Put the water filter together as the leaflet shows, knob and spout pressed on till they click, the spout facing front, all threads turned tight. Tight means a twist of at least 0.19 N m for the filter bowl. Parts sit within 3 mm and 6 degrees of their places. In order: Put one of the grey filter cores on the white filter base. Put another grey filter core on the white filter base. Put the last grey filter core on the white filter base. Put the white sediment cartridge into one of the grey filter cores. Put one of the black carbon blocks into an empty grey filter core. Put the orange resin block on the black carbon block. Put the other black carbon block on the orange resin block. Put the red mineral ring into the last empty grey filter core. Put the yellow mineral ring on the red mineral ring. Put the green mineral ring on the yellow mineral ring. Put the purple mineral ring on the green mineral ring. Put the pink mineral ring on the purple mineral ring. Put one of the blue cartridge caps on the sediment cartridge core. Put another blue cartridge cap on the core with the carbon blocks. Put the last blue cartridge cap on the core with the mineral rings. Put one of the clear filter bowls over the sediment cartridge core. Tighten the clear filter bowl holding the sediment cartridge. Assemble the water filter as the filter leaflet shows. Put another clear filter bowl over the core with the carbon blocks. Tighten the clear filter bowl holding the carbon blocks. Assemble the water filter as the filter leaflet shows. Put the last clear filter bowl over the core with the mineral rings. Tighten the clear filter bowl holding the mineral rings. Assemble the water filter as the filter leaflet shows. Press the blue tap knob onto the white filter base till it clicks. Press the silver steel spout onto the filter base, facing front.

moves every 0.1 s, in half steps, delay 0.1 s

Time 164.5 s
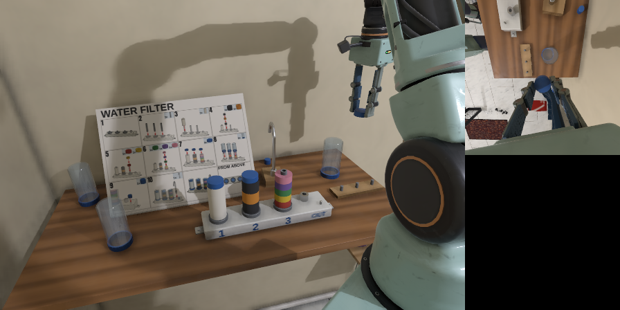C528 R584565445500600501453499588039e550469368

R480488403498486501500
R466514404497486499500
R455530410497486499500
R444538420498486501500
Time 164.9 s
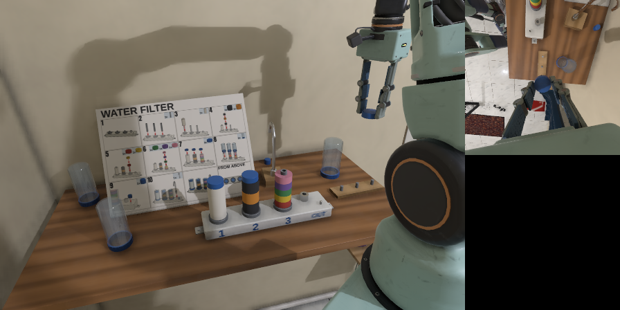C528 R579563423500600501443499582039e551457344

R437542429498486501500
R426542435498486501500
R418540444498486501500
R412536451498488501500
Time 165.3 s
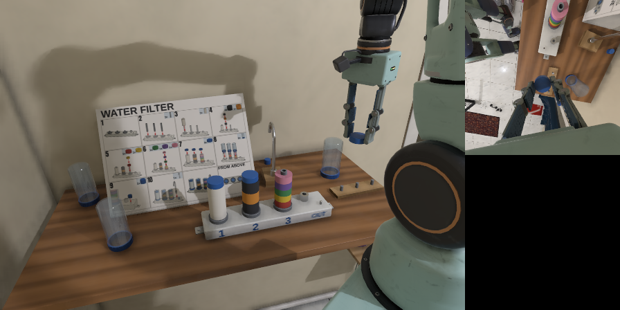C528 R566570409500600501435500576039e551454335

R409530458500488500500
R402524465500488500500
R398520471499490503500
R400514476499492503500
